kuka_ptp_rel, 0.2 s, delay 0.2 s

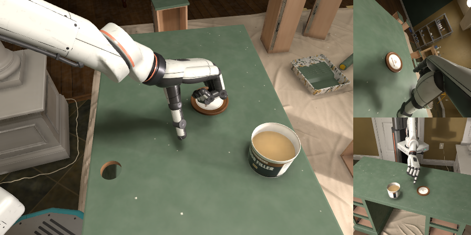R joints 35 15 118 68 -5 -93, 570 -375 868, 0 -42 -91, 96 -26 11, 97, tips 21 -16 175, 22 143 178, 9 62 106, -14 57 94, -30 55 85. Torso joints 428. Camera 151 -553 1388, 55 34 -77, 49 -87 -4

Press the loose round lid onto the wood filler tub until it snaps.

PTP_REL {A1 -4.58, A2 2.91, A3 -1.99, A4 1.77, A5 -7.00, A6 -2.35}
GRIP(96.9)
